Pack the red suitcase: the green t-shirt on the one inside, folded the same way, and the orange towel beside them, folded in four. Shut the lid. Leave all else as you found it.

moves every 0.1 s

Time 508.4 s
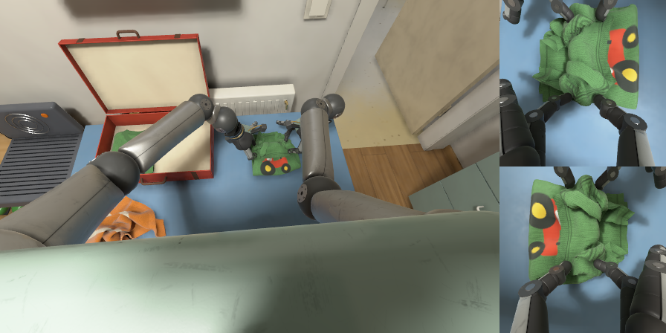C564 R544686362458591497476492597033t500474645i523599633m500525647r477602630e545619284 L509686357540591512509509401032t500526645i523398630m500476647r477399630e434605292 E495564

Ri500504496
hold
hold
hold
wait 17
R500500500501500500500 L500500500
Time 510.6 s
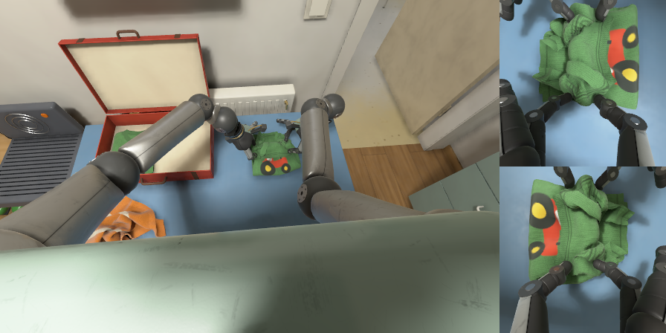C564 R544686362458591498476492597032t500474645i523602629m500524647r477603629e545619284 L509686357540591512509509401032t500526645i523398630m500476647r477397629e434605292 E495564

R499501501 L501501502501500500500
R498501503501500500500 L501501504
R498501505502500500500 L499501505501500500500
R498500508 L499501507502500500500
R498501509501500500500 L499501508
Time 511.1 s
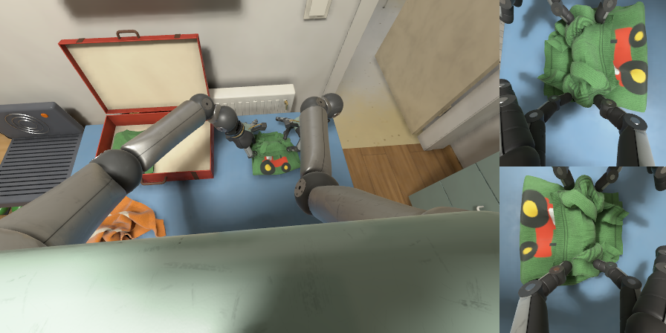C564 R543687366458591500476489597032t500474645i523602629m500524647r477603629e543617286 L509687361540591514509511401032t500526645i523398630m500476647r477397629e435605293 E495564

R498501510502500500500 L499501511502500500500
R498500512 L499500513
R498500515502500500500 L499500514502500500500
R498500517 L498500517
R497500518502500500500 L497500518502500501500
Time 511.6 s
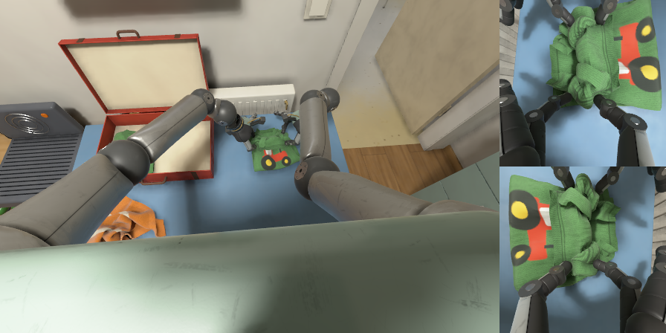C564 R542688374457590502476487596032t500474645i523602629m500524647r477603629e542612293 L509688369540590516509514401033t500526645i523398630m500476647r477397629e440601296 E495564

R498499518 L497499518
R498498517502501500500e505483520 L498499516501500500500
R498498515 L498499514501499500500
R498499508 L498499507
L499498502501500500500
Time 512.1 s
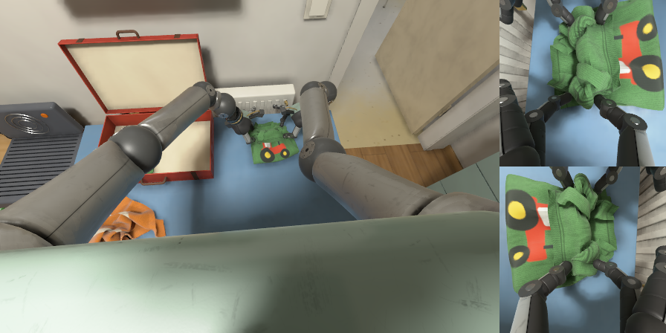C564 R541688381457590504477485596032t500474645i523602629m500524647r477603629e544605300 L507688377539590518509515402033t500526645i523398630m500476647r477397629e448596301 E495564

hold
hold
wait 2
L499499498
hold
L500499498e505501499
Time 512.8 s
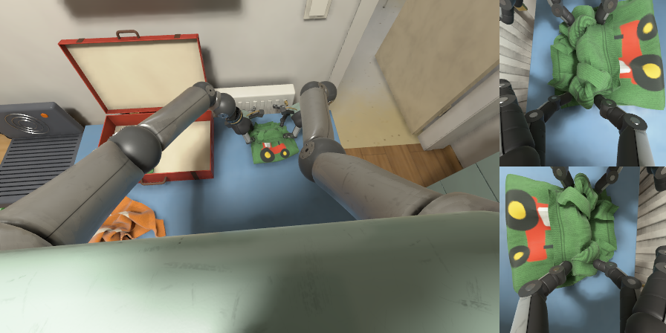C564 R541688382457590504477485596032t500474645i523602629m500524647r477603629e544605300 L507688377539590518509516402033t500526645i523398630m500476647r477397629e448596301 E495564

Le507505496
Le507508494
Le506508494
Le506508494
Le507508493
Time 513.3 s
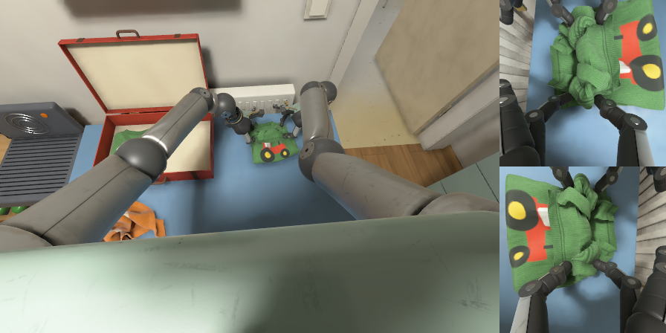C564 R541688382457590504477485596032t500474645i523602629m500524647r477603629e544605300 L507688377539590518509516402033t500526645i523398630m500476647r477397629e449601297 E495564

Rt500501500 Le508508492
Le508509492
Le508509492
L500499498e509509492
Le510508491
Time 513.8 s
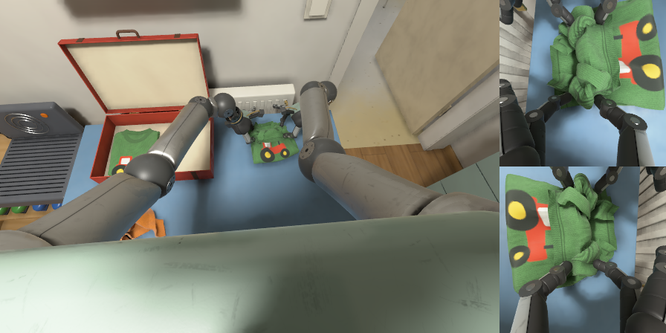C564 R541688382457590504477485596031t500475645i523602629m500524647r477603629e544605301 L507688377539590518509515402033t500526645i523398630m500476647r477397629e453607291 E495564

Le512507491
L500500498500500500500e512505493
R500502499498500499500 L500503498497500500500e509495504
R500506499495500499500 L499506499495500500500
R500508499493500500500 L499507500494500499500
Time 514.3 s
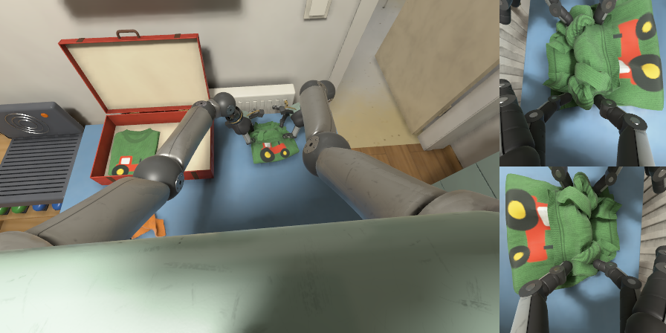C564 R541690382458591500477490597031t500475645i523602629m500524647r477603629e546603303 L507690377540591513509510401032t500526645i523398630m500476647r477397629e458607291 E495564

R501507498493500500500t500500499 L500507498493500499500
R500504497t500499500
Rt500499500
Lt500499500
hold
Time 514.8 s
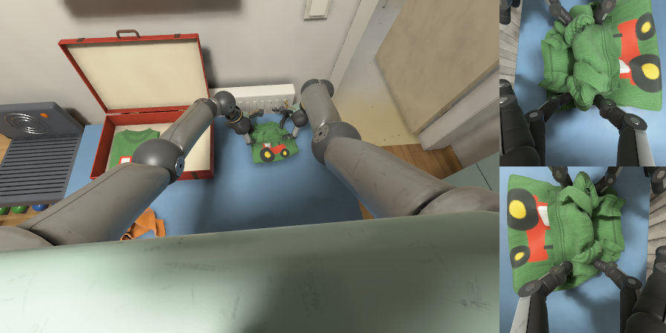C564 R541691382458591495477494597031t500475644i523602629m500524647r477603629e551600307 L508692377540591508509505401032t500525645i523398630m500476647r477397629e459600297 E495564

hold
Rm500500499
Rt500498500 Lt500501500
Rt500498501 L498498498
hold
Rt500501500i500500501m500497499
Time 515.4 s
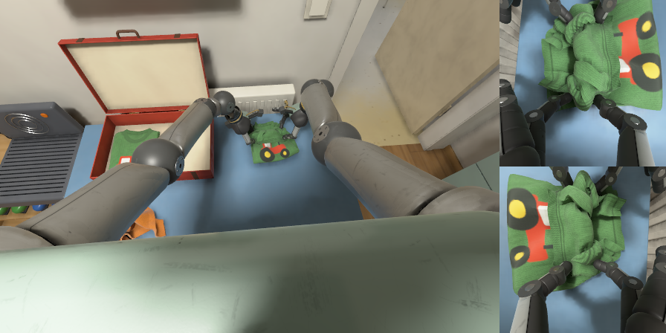C564 R541691382458591495477494597032t500475645i523602629m500524646r477603629e551600307 L507692377540591508509505401032t500526645i523398630m500476647r477397629e459600297 E495564

Rt500506499i500497503m500491498r500497502
Rt500509497i500494505m500486496r500494505
Rt500508498i500492507m500488497r500494505
Rt500505499i500493506m500493499r500494505
Rt500502500i500496503m500499501r500494505
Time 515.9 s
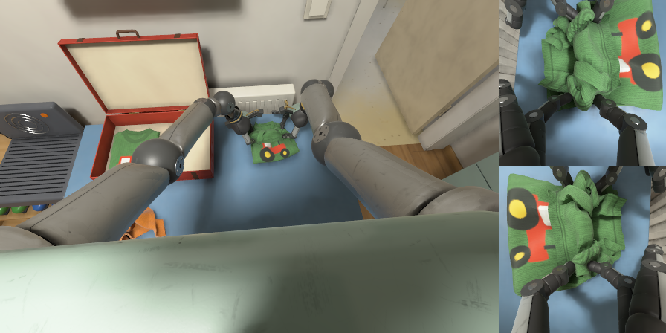C564 R541692381458591495477495597015t500481643i523594637m500514643r477596634e551600307 L507692377540591508509505401032t500526645i523398630m500476647r477397629e459600296 E495564

R500499498t500501501m500501502r500493505
Ri500501499m500502501r500497502
Rt500500501i500503498r500502499
Ri500504497m500501501r500503498e503504497
Rm500501501r500503498e501511491
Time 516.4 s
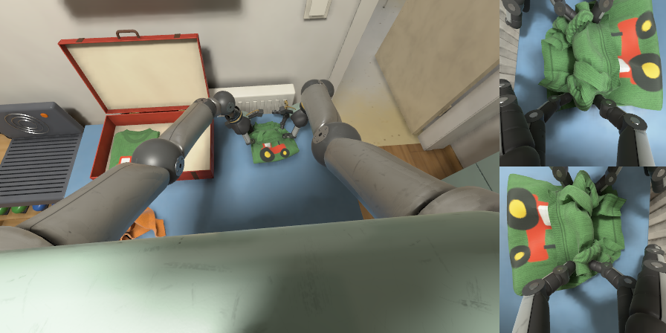C564 R541691382458591495477494597018t500481644i523594637m500516645r477593637e551600306 L507692377540591508509505401032t500526645i523398630m500476647r477397629e459600297 E495564

Ri500504497r500504497e502513490
R500500498500500500500r500505496e504512490
R500500498i500504496r500505496e506510492
Ri500503497e507509493
Re508506495
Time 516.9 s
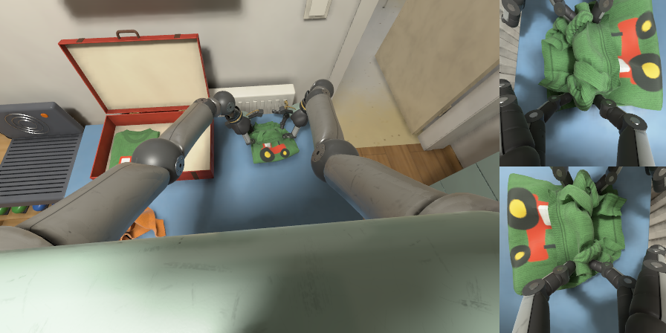C564 R541692382458591495477495597019t500480644i523597634m500517646r477599632e552607300 L507692377540591509509505401032t500526645i523398630m500476647r477397629e459600297 E495564

Ri500504497r500502498e510504498
Ri500505496e511502500
Rm500501500e513500502
Re514498504
Re516495506
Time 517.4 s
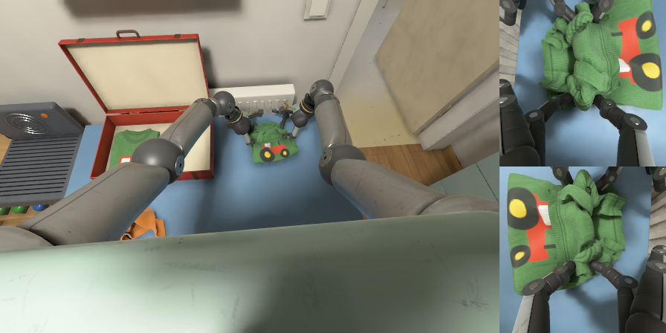C564 R541692381459591495477495597020t500480644i523600632m500518646r477598633e557609299 L507692377540591508509505401032t500526645i523398630m500476647r477397629e459600297 E495564

Re517493508
Re518491510
Re519488512
R498499495 L499499495
R498499490e503504497 L497499490
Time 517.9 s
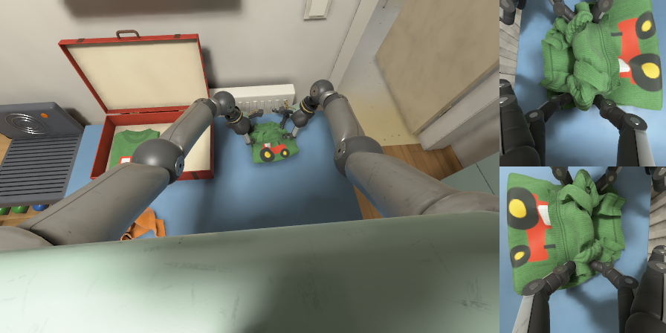C564 R541692381458591495477495597021t500481644i523601631m500519646r477598633e564607302 L507692376540591509509505401032t500526645i523398630m500476647r477397629e458601296 E495564

R496500484 L496499486
R495499482 L496498484
R494500480 L495498483
R495500479 L494499482
R494500478 L495499482
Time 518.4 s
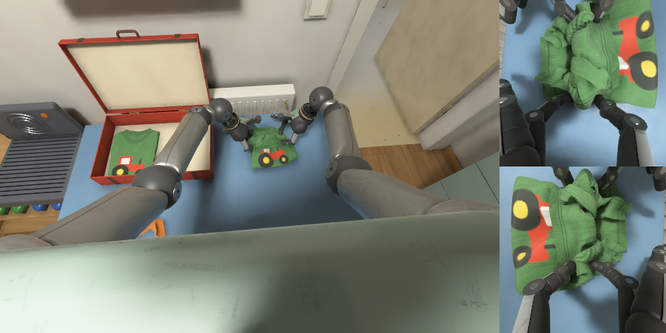C564 R540692373458591495477494597020t500481644i523601631m500519646r477598633e560614294 L505692369540591509509505401032t500526645i523398630m500476647r477397629e455612286 E495564

R494500477 L495499481
R495499477 L495499481
R495499477 L495499482
R495500478 L495499482
R495500479 L496499483
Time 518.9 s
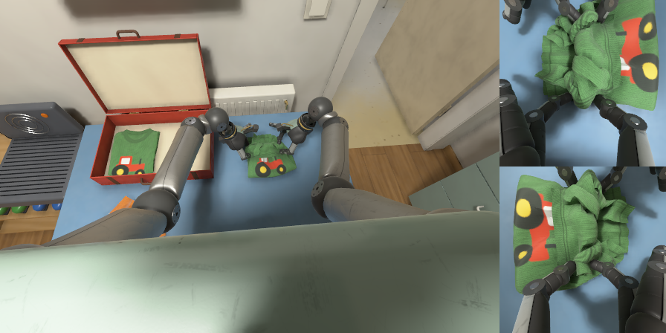C564 R537692362458591495477494597020t500481644i523601631m500519646r477598633e552620284 L502691359540591509509506401032t500526645i523398630m500476647r477397629e454620275 E495564

R495500481 L497499485
R496500484 L497499487
R498500488 L497499492
hold
L500500499
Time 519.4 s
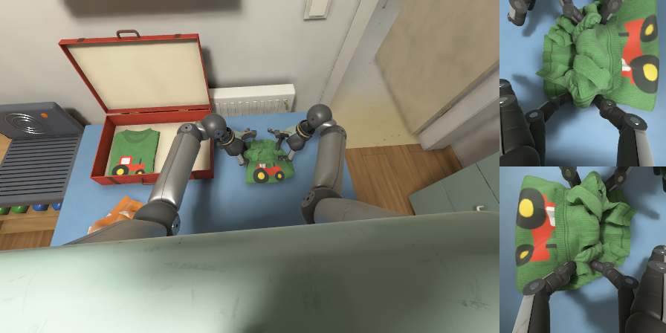C564 R536692356458591495477495597020t500481644i523601631m500519646r477598633e547622279 L501691354540591509509505401032t500526645i523398630m500476647r477397629e454623270 E495564

hold
hold
hold
hold
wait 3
Re510498507
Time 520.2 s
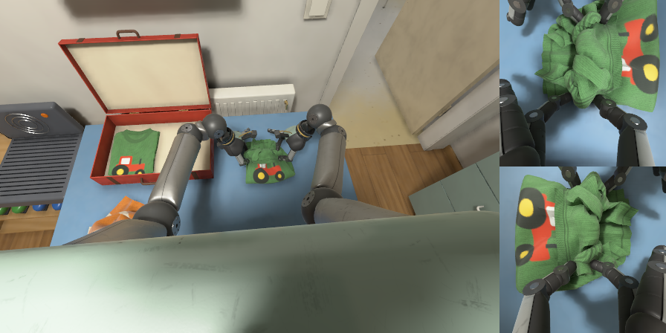C564 R536692356458591495477495597020t500481644i523601631m500519646r477598633e547622279 L501692354540591509509505401032t500526645i523398630m500476647r477397629e454623270 E495564

Re517498510
Re521497511
Re522497511
Re523497510 L500499499
Re522497508
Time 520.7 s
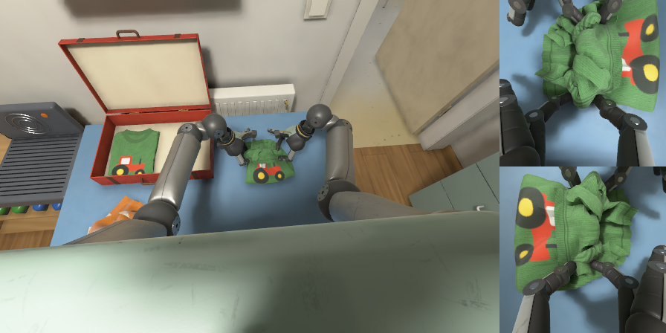C564 R536692356459591495477495597020t500481644i523601631m500519646r477598633e557621283 L501692354540591509509505401032t500526645i523398630m500476647r477397629e454623270 E495564

hold
L500499499
hold
hold
Le496498505
Le488496510
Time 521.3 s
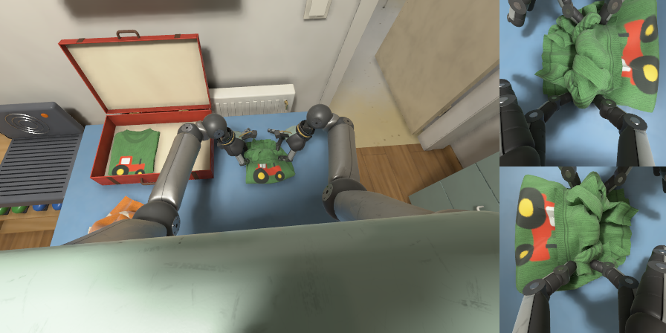C564 R536692356458591495477495597020t500481644i523601631m500519646r477598633e560621284 L502692354540591509509505401032t500526645i523398630m500476647r477397629e453623271 E495564

Le482493514
L499499500e480491516
Le480491516
Le481490516
Le482489515
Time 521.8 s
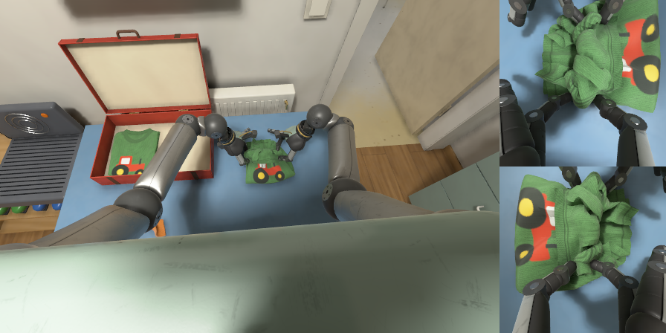C564 R536692356458591495477495597020t500481644i523601631m500519646r477598633e560621284 L502692354540591509509505401032t500526645i523398630m500476647r477397629e443619277 E495564

L499498499500500500500e483488516
L499499499e484487516
Le485486516
Le487485515
Le488484515
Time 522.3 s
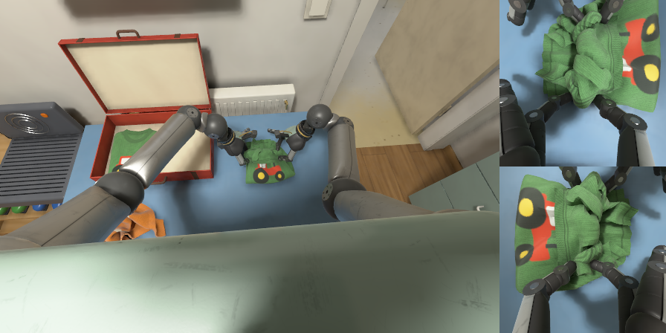C564 R536692356458591495477495597020t500481644i523601631m500519646r477598633e560621284 L502692354540591508509505401032t500526645i523398630m500476647r477397629e434612285 E495564

Le489484515
Le490484515
Le491483515
L500498500e492482515
Le494482515
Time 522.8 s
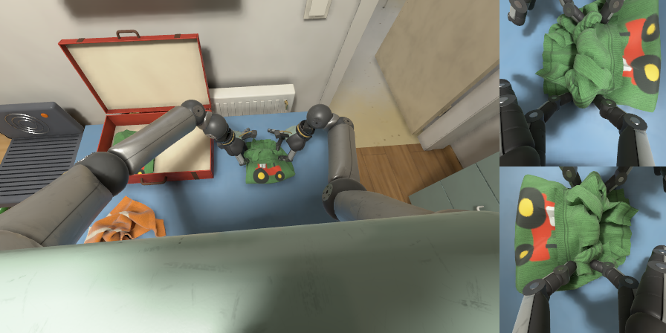C564 R536692356458591495477495597020t500481644i523601631m500519646r477598633e560621284 L502692354540591508509505401032t500526645i523398630m500476647r477397629e428604292 E495564

Le496481515
Le496480514
R500499498r500504496 Lt500501500m500499500e498481514
R500496498501501499500t500492502i500501499m500506501 L499494499501500500500t500504500m500496500
R501491499503501498500t500476503m500522502r500503498 L498488499e494491504
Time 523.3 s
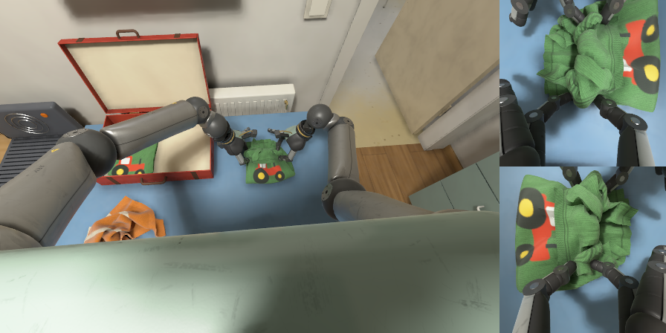C564 R536691355459591496477494597022t500480644i523601631m500520646r477598633e559621283 L501691354540591509509506401034t500527645i523398630m500475647r477397629e424595298 E495564

R500488499504501496500t500463501i500502498m500535501e485503491 L496484498501500500500
R500487498505502495500t500464499m500532499r500504496e477504487 L496481498502500500500
R501486498505503495500t500474497i500503497r500503497e479505485 L494481498502500501500
R501485498506503495500t500487498e485505485 L492481498503501501500
R501485498507503494500t500495499e492507483 L490480498503502502500
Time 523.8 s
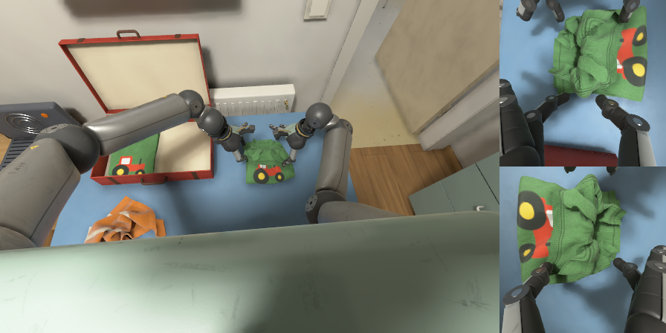C564 R537685356466594506480487597097t500441645i523600631m500556647r477602630e549624276 L499682353539591512509509401040t500529645i523398630m500472647r477397629e417591298 E495564

R501486498507503494500e500509480 L488480497503502504500
R499486498508504495500e506510477 L485479497503503505500
R499487497509504495500e511512473 L481480495503503505500
R498488496509505495500e517512471 L478480494503503505500
R497487496509505496500e527511472 L476480494503503506500
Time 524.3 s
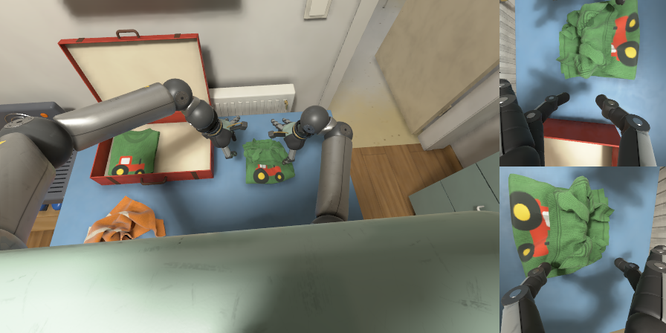C564 R536678355477595522486474596099t500441645i523600631m500557646r477602629e551629263 L489671352532593516503516401040t500529645i523398630m500472647r477397629e408585298 E495564

R496488496510505496500e538508475 L475482494503503506500
R497489495510504495500e546506480 L475485493503503506500
R496490495509504495500 L476487494503503506500
R494490495509505496500 L476488495504503506500
R494491495509504496500 L477490494504504507500
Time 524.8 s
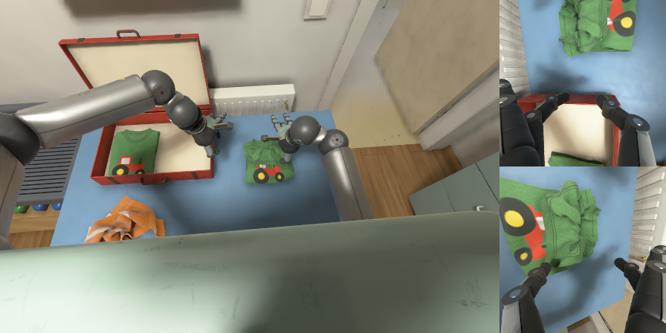C564 R534672353488591540491459591099t500440645i523600631m500557646r477602629e575632253 L476663349523595520495522403040t500530645i523398630m500472647r477397629e399578295 E495564

R494491496509503497500 L477491494504503508500
R491491497510502498500 L478492494504503507500
R490492496509502499500 L479494494504503507500
R488493495508501500500 L480495495503503507500e492487499
R488495495508500500500 L482496495503502506500e493486500
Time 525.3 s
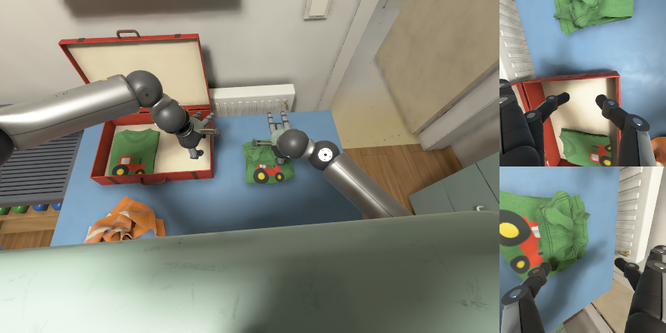C564 R529668352494584554493445583099t500440645i523600631m500557646r477602629e599623261 L463660346511596526486528405040t500530645i523398630m500472647r477397629e393574292 E495564

R489496496507500499500 L484496496503502505500
R490497496506500500500 L486498495502502504500
L491498497501501503500
R498499498501500500500
hold
